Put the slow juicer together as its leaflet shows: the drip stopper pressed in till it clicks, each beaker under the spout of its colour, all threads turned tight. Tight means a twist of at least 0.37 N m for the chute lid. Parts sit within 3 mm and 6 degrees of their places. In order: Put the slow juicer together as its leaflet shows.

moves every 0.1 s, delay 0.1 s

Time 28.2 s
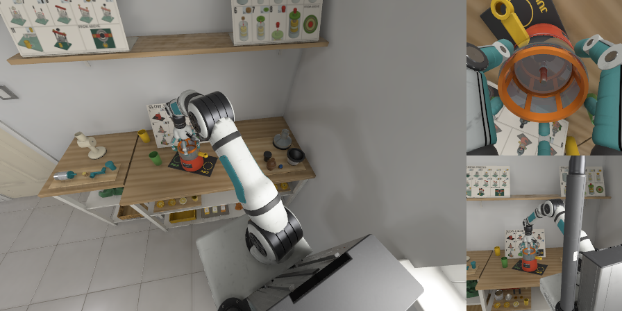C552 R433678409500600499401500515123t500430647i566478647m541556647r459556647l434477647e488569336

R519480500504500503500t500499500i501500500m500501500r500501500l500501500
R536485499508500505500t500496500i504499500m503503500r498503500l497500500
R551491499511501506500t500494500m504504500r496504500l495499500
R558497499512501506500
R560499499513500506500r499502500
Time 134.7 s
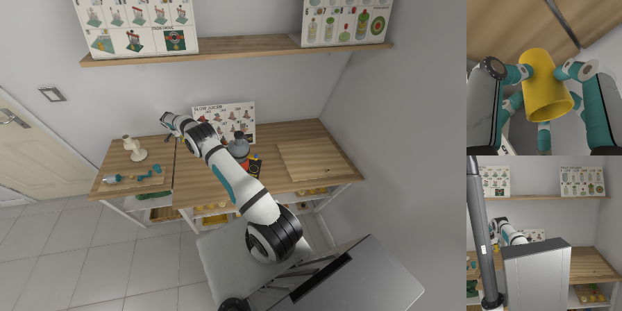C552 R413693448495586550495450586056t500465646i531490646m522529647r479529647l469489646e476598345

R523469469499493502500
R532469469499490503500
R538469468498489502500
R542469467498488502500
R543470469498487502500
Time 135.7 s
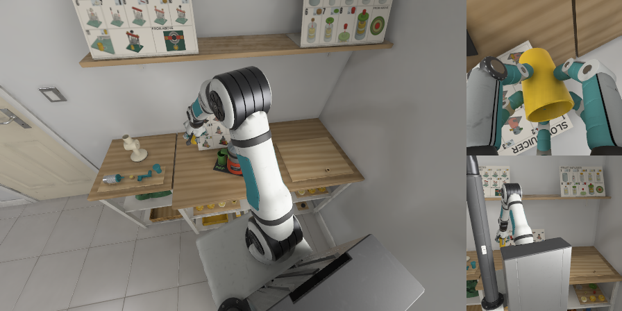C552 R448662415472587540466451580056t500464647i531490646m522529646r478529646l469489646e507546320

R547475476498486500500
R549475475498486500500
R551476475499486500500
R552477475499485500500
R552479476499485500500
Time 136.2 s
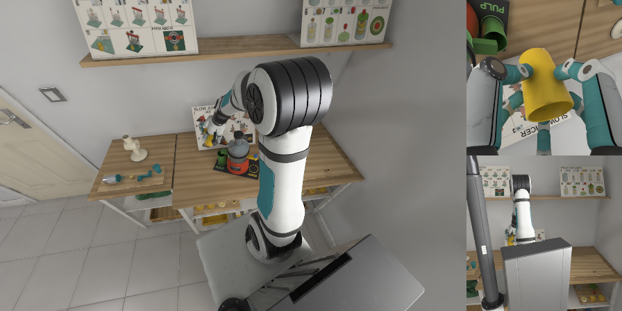C552 R473649401462587530447453570056t500464647i531490646m522529646r478529646l469489646e523536303

R553482477499485499500
R555485477500485499500
R557490478500485499500
R558495481501485498500t500514495i488503496m489486494r511487494l513505495
R558504484501486498500
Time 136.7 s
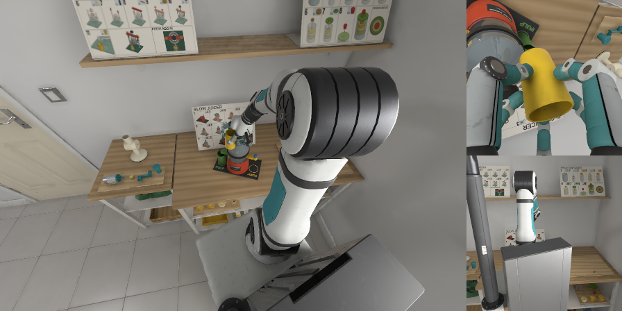C552 R502641388456588519429453553056t500464647i531490646m522529646r478529646l469489646e530533290

R557513487502487498500
R555523492502488498500
R550532498502489498500
R544540504503491498500
R538547508502493499500
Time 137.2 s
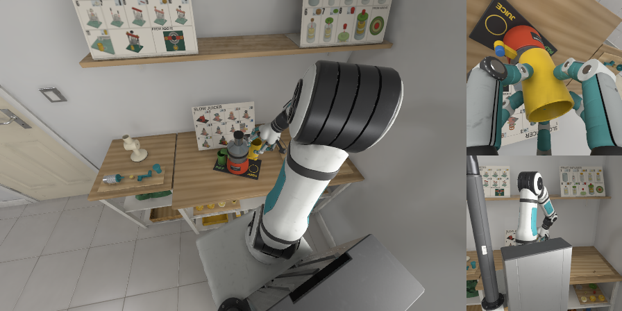C552 R531650382455588512418453533056t500464647i531489646m522529646r479529646l469489646e536534297

R531552511502495499500
R525554514502497499500
R520555516502498499500
R515555517
R510553516501500499500
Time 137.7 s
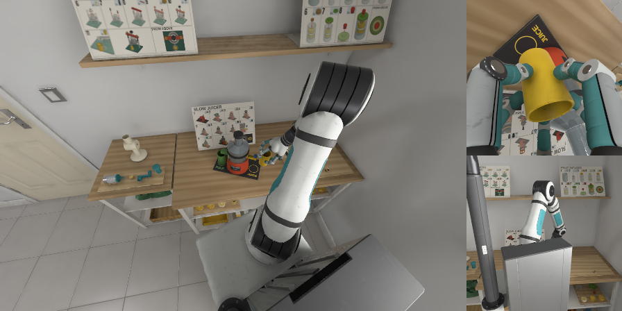C552 R547679388454588510415453524056t500464647i531489646m522529646r479529646l469489646e549545321

R503547513
R497539509
R494529505
R495518502
R497507500501500499500
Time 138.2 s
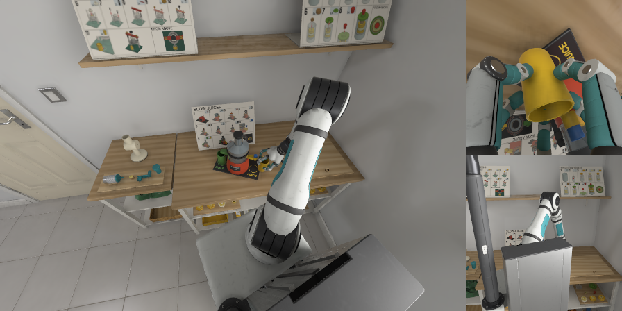C552 R548702394454588510415453523056t500464647i531489646m522529646r479529646l469489646e555560338

R499501499r510487494l513504495
hold
hold
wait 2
R499499499
hold
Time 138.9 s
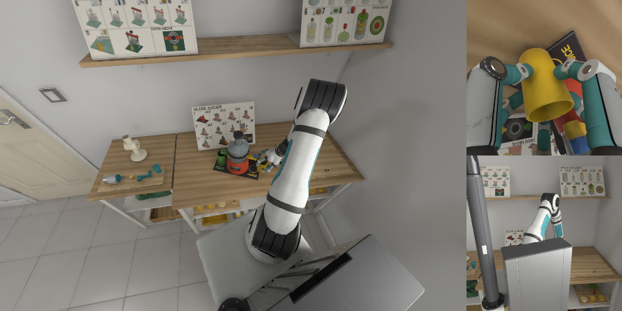C552 R547705394455589511414454523056t500464647i531489646m522529646r478529646l469489646e555561339

hold
hold
R493499500500500499500
R485499502
R480499503500500499500
R480500504500500499500
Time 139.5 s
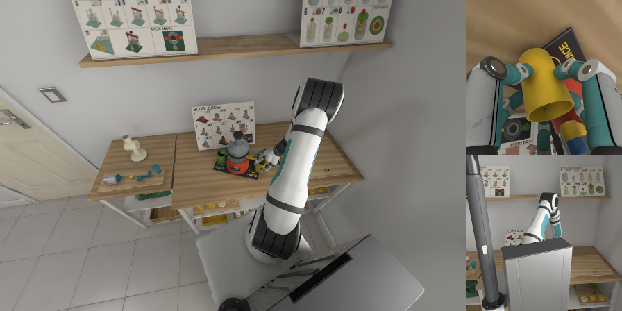C552 R543705395456589511414455523056t500464647i531489646m522529646r478529646l469489646e553561340

R482500504500500499500
R485500503
R491499501t500515494m489485493l513503496
hold
hold
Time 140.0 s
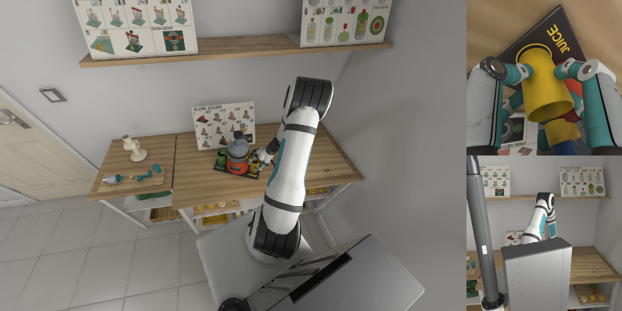C552 R535705397457590511413456523056t500464647i531489646m522529646r478529646l469489646e548560341

hold
R501500500
R501501500
R500501499
R500501499t500511496i491503497m492489496r508490496l510503497
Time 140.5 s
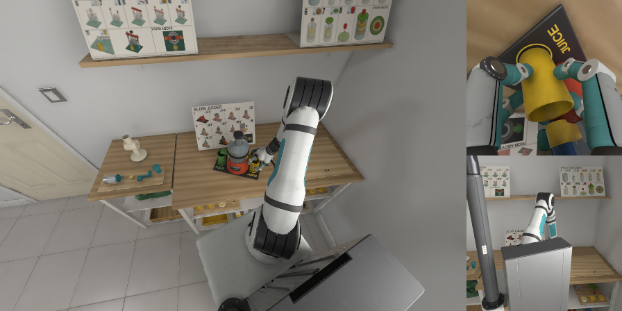C552 R535706397457590511413456523056t500464647i531489646m522529646r478529646l469488647e548561341

Rt500504499i497501499m497496499r503497499l503501499
R500500499t500499500i501500500m500501500r499500500l499500500
hold
Rt500499500m500500499r499500500
Ri501499500m500500499r500501500l499499500
Rt500497500i503499500m501502500r499502500l497499500
Rt500493500i509497500m504505500r497506500l491497500
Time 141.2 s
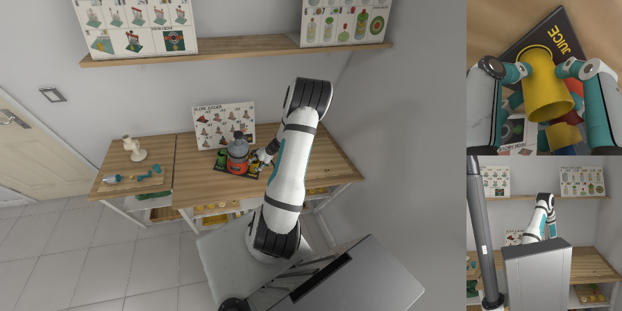C552 R535706397457590511413456523061t500462647i534489647m523531646r477531647l467488647e548561342

Rt500490500i511497500m505508500r495508500l489497500
Rt500493500m504506500r496506500
Rt500497500m501503500r498503500
Rm500501500
Rl499501500
R501498499
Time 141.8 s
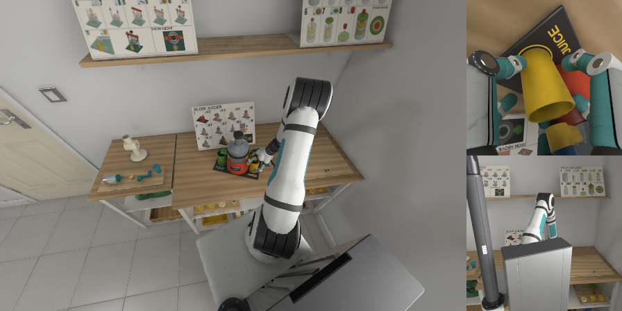C552 R535706397457590511413456523078t500453647i545485647m528538646r472538647l455485647e548561342

R505492498
R510485496
R515480494
R518477494
R521472493
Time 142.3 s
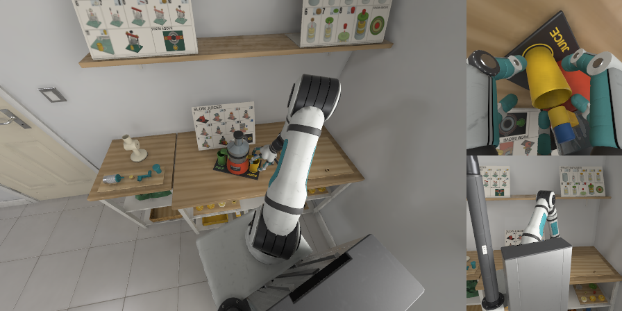C552 R540700396457590511413456523078t500453647i545485647m528538646r472538647l455486647e550558338

R524465493
R523456493
R520450494500500500500
R517449494
R514452495
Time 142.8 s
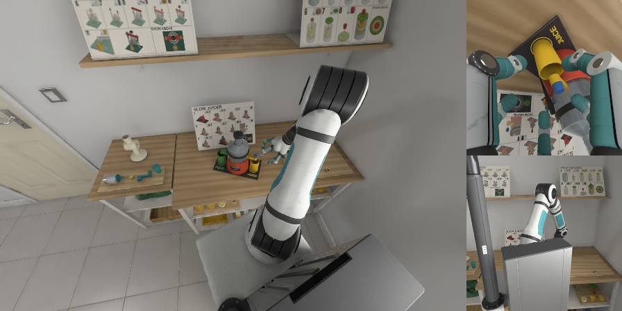C552 R552677393457590512413456523078t500453647i545485647m528538646r472538647l455486647e550547324

R510463497
R507475498
R504488498
hold
hold
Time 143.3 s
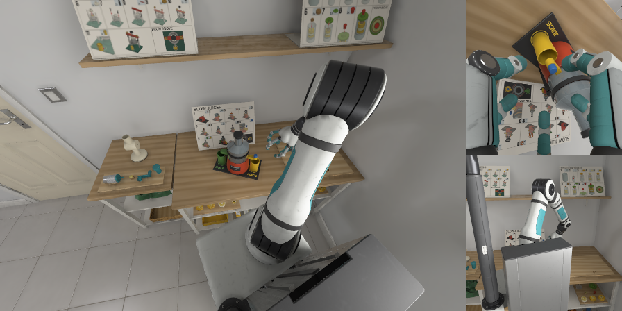C552 R556663392457590511413456523078t500453647i545485647m528538646r472538647l455486647e548542314

hold
hold
hold
hold
hold
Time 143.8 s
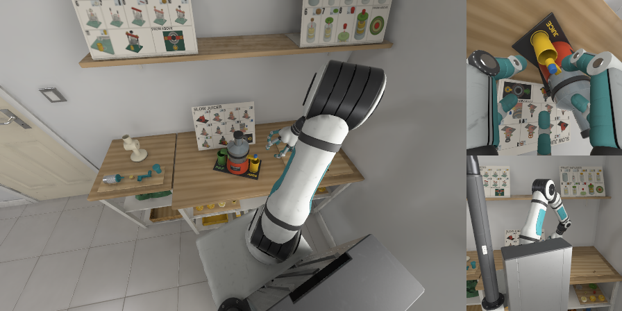C552 R556663392457590511413456523078t500453647i545485647m528538646r472538647l455486647e548542314

hold
hold
hold
hold
hold
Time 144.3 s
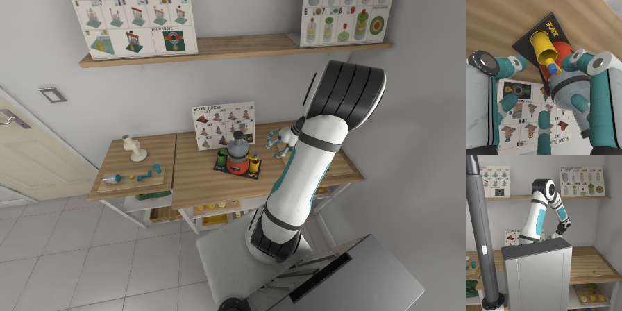C552 R556663392457590511413456523078t500453647i545485647m528538646r472538647l455486647e548542314

done
